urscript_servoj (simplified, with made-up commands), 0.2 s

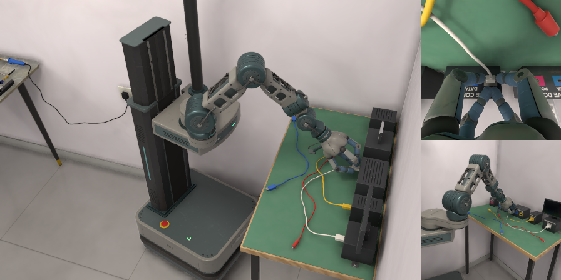R joints 45 -79 37 106 14 -11 -30, 697 134 62, 73 20 -66, 26 81 53, 19, tips 0 -29 157, 28 0 157, 0 9 151, -8 0 151. Torso joints 521. Camera 1088 -1202 1401, -47 58 -67, 81 59 -6
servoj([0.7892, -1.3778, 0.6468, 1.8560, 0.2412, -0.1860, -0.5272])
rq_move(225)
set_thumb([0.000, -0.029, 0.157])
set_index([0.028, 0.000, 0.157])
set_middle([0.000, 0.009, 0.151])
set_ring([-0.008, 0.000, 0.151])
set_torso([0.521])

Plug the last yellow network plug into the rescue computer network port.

servoj([0.8037, -1.3852, 0.6194, 1.8746, 0.2226, -0.1823, -0.5486])
rq_move(212)
set_thumb([0.000, -0.026, 0.156])
set_index([0.024, 0.000, 0.156])
set_middle([0.000, 0.021, 0.156])
set_ring([-0.021, 0.000, 0.156])
